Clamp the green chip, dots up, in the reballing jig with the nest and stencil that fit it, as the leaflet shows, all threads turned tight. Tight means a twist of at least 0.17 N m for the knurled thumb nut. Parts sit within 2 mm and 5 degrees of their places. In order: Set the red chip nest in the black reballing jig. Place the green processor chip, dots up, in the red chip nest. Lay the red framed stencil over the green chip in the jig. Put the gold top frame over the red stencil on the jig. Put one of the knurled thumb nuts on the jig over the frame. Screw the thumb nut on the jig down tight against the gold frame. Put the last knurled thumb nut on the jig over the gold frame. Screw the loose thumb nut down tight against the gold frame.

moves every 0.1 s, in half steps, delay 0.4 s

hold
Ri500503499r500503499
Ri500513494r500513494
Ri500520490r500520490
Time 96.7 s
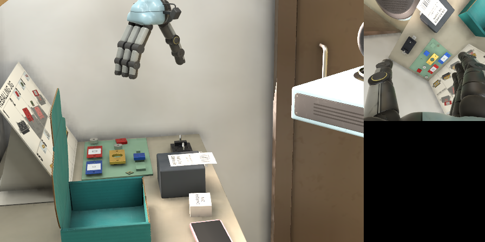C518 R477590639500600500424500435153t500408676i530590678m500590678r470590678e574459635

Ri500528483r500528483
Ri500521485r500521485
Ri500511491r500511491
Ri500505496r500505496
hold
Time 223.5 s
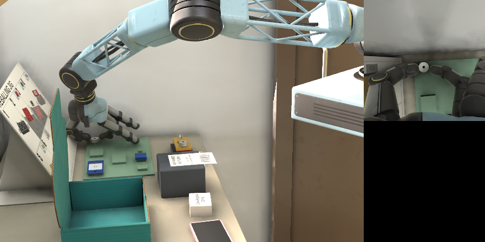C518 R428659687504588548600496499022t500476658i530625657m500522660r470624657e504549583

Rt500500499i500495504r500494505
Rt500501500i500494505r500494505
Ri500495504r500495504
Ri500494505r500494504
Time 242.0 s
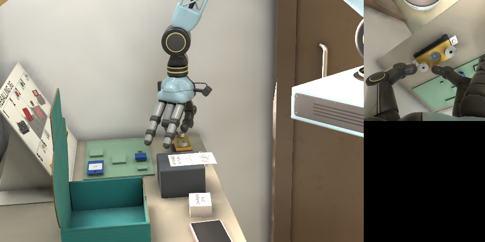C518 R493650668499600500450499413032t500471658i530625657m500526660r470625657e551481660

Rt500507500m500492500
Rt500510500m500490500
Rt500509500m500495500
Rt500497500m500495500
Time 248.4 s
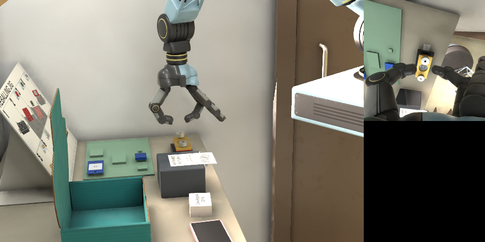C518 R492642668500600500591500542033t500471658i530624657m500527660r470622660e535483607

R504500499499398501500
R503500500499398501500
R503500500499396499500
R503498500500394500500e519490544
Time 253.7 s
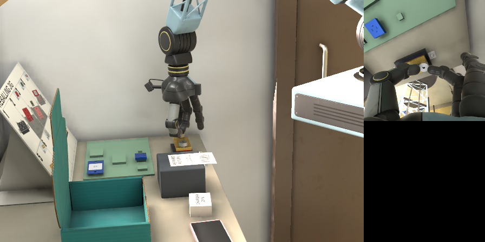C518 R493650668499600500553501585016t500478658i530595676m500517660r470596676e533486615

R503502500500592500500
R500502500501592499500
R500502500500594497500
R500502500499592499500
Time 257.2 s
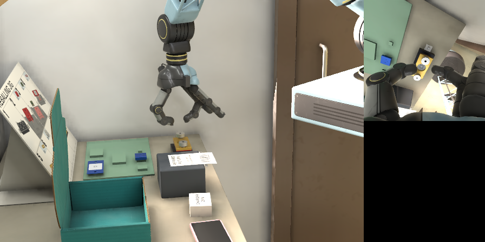C518 R492642668500600500580500560032t500471658i530621660m500526660r470625657e535483607

R503500500499398499500e520486548
R503500500499396501500i500503497
R504500499499394501500
R503498503499394501500i500503497
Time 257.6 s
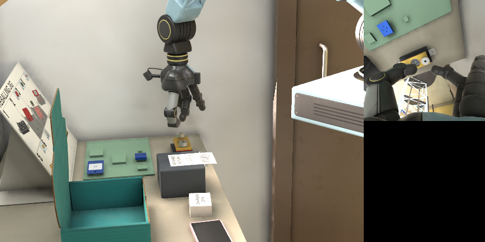C518 R493642668500600500516500599032t500471658i530620661m500526660r470625657e540479618

R503500503500394500500i500503497e517492545
R503500503500392500500i500503497
R503498503500392500500i500503497
R501498504500392500500
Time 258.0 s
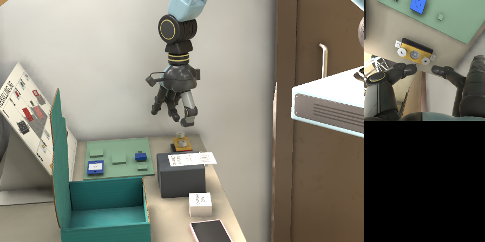C518 R493642668499600500433500574032t500471658i530618663m500526660r470624657e545476629

R500500503499392499500
R500500503499392499500
R499510504500392500500i500506495
R497526500499392501500
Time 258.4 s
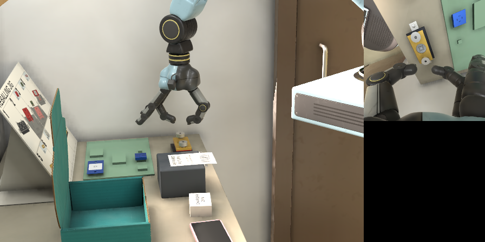C518 R494642668499600500401499511032t500471658i530616664m500526660r470624657e549475639

R497538497499392501500e492526554
R497542497500392500500i500505496e487530550
R499532496500420500500i500505496e490524538
R500516497500464500500i500505496
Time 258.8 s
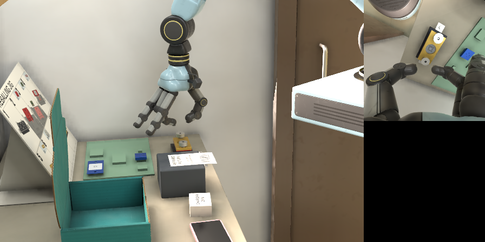C518 R493644668500600500424500435032t500471658i530617663m500526660r470624657e552476651

Ri500504496
hold
hold
Rt500504500m500496500
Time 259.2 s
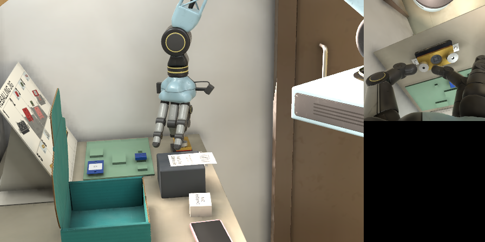C518 R493651668500600500472500404032t500471658i530623659m500526660r470624657e550481659

Rt500507500m500493500
Rt500510500m500490500
Rt500500499m500499500
Rt500501499i500502498m500497498r500498502
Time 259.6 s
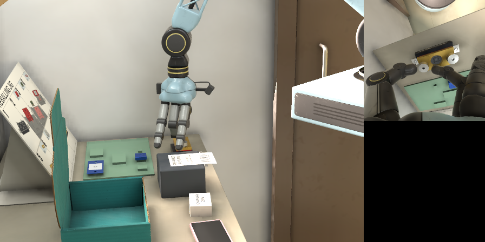C518 R493651668500600500472500404028t500473658i530621660m500524660r470624657e550481659

Ri500499500r500496503
R500500500500528500500t500503499i500499501m500496498r500495504
R499500501500572500500i500499500r500496503
R499500501500602500500t500503499i500501499m500497499r500493505
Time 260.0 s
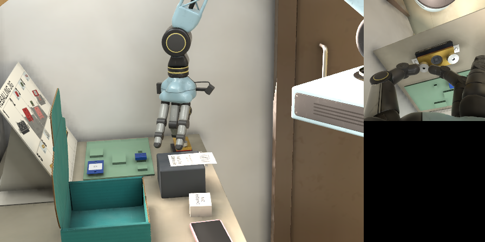C518 R493651668500600500471500404019t500477657i530620661m500519659r470624658e550481659

R499500501500610500500t500503499i500499500m500496499r500492506
R499500501500610500500t500504499i500494505m500495499r500492506
R499500501500608500500i500492506m500494498r500492505
R500500503500608500500t500505498m500492497r500494504
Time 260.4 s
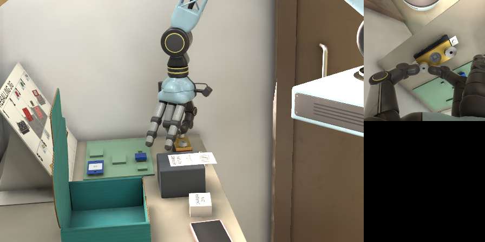C518 R493651668500600499425500434017t500478657i530617663m500518659r470616664e547481653

R500500503501608499500t500506497i500498501m500491496r500494504
R500502503501608499500t500507497i500497501r500494504e477506441
R500502503500610500500i500496502m500490496r500494503
R503500503500610500500t500508497i500493504m500489495
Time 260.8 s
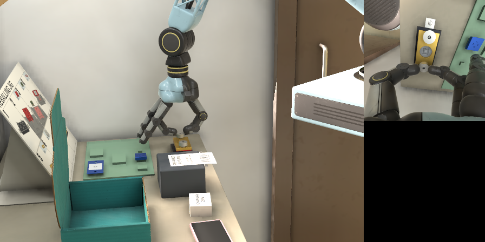C518 R493651668500600499401500510017t500478658i530610669m500518659r470607670e544480644

R503502503501608499500i500492505r500496502
R503502503501608499500t500508496i500492504r500495502
R503502503501608499500
R504502501501606499500i500496502r500496502
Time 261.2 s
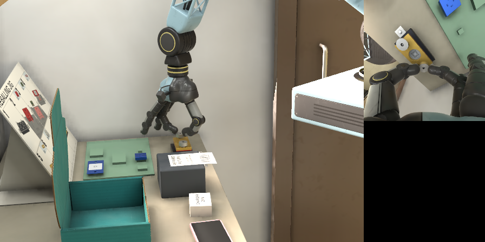C518 R493650668499600499440501580017t500478658i530605671m500518659r470601673e539481633

R503502500501604499500i500496502e477518441
R503502500500604500500
R503502500500602500500
R503502500501598499500
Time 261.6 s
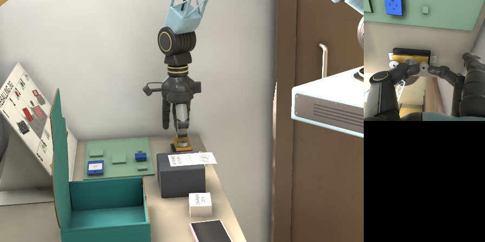C518 R493651669500600499507501600017t500478658i530598675m500518660r470596675e535484621

R503502500501596499500e477526441
R503502500501594499500
R501502499501594499500
R501502499500594500500
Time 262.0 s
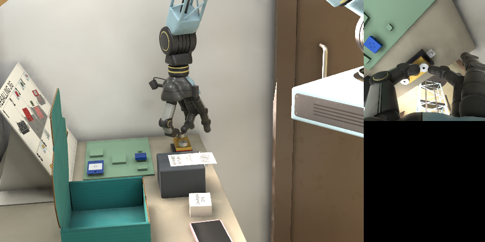C518 R493651669500600499575501566017t500478658i530595676m500518660r470595676e531488610

R501502499500592500500
R501502499500592500500e483532452
R501502499501590499500
R500502497501588499500
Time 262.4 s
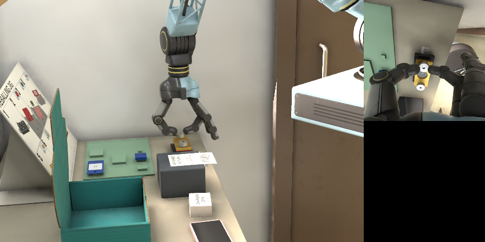C518 R493651668499600500600501501017t500478658i530595676m500518660r470595676e527494599

R499502499500584500500
R499502499500558500500
hold
hold
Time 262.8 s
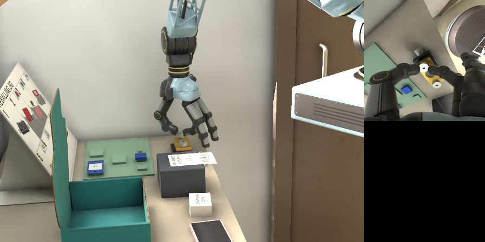C518 R493651668500600500578500437017t500478658i530595676m500518660r470595676e523501590

hold
Rt500504498m500493497
Rt500501500m500499500
Rt500499500m500501500
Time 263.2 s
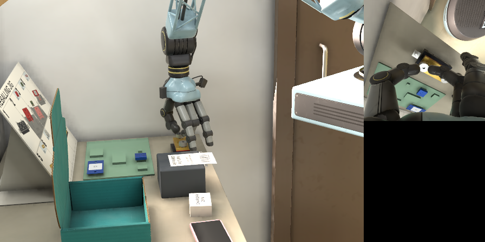C518 R493651668500600500559500419017t500478658i530595676m500518660r470595676e522503587

hold
Rt500498500m500501500
Rt500498500m500502500
Rt500495500m500505500
Rt500494500i500513493m500507500r500513493
Ri500517491r500517491
Ri500520487r500517490
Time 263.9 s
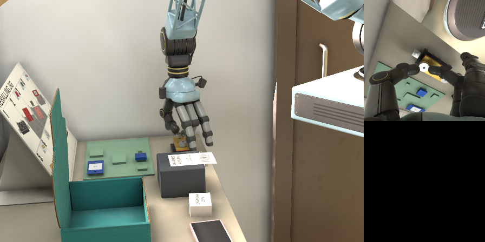C518 R493651668500600500560500420020t500476658i530595676m500520660r470595676e522503587

Rt500499500i500516489r500516489
Ri500513490r500512490
R501492501500486500500r500509492
R500476503500448500500i500504496r500504496e516474515
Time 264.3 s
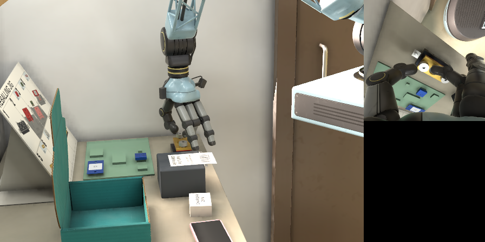C518 R493651668500600500560500420031t500472658i530611668m500526660r470611668e522503587

R497464503500416500500r500503497e526458525
R496462501500404500500r500503497e531450531
R496466501500404500500i500501499e533452535
R497478500499404499500r500507494e527460538
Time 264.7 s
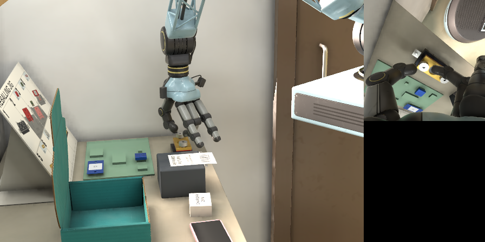C518 R493649668500600500573500431032t500471658i530623658m500526660r470619662e524500589

R499492499499406499500e521468541
R500498497500406500500r500508493e519472544
R500500497500406500500r500503497
R503498497500404500500
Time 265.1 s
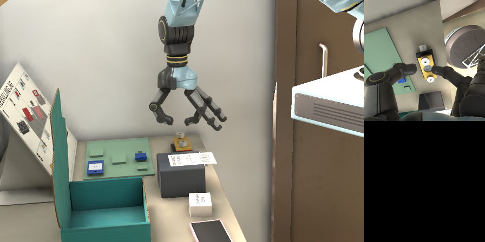C518 R492642668500600500600500497032t500471658i530624657m500526660r470618663e530490596

R504500499499404501500
R504500499499404501500
R503500500500402500500e519482544
R501498499500398500500
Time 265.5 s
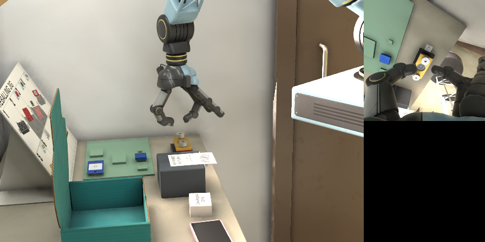C518 R492642668500600500577500564032t500471658i530624657m500526660r470624657e535484606

R504498499500398500500
R504498501500400500500
R504500501499398499500
R501500501499394499500
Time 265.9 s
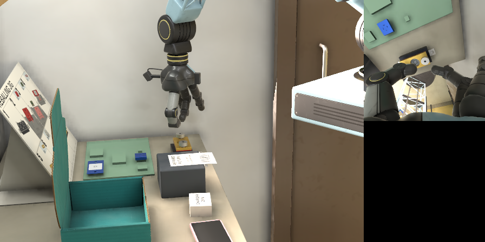C518 R493642667500600500513500599032t500471658i530624657m500526660r470625657e539480616

R503500503499394501500e520490548
R503500503499394501500
R501500501500394500500
R501498504500394500500
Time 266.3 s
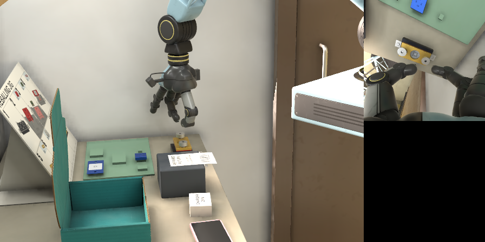C518 R493642668500600500439500579032t500471658i530624657m500526660r470625657e544476627

R501498504500394500500
R500502503499394499500
R499516501499396499500
R497530500499396501500
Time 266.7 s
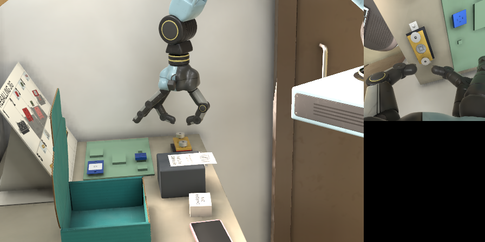C518 R494642668500600500400500501032t500471658i530624657m500526660r470625657e548475637

R497540497499394501500
R496542496500402500500
R497526497500438500500
hold
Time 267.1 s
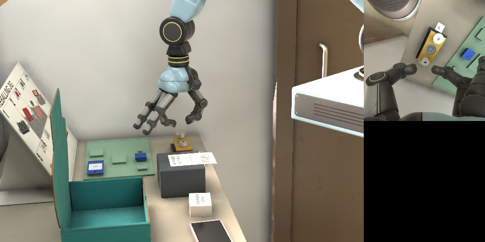C518 R493646668500600500430500429032t500471658i530624657m500526660r470625657e550477649

R503498500
hold
Rt500502500m500499500
R500500500t500506500m500495500
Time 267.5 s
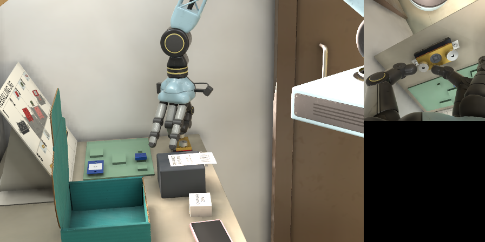C518 R493651668500600500462500408032t500471658i530624657m500526660r470625657e549481656

Rt500509500m500492500
Rt500510500m500490500
Rt500500499i500499501m500498499r500499501
Rt500500498i500496504m500499498r500495505
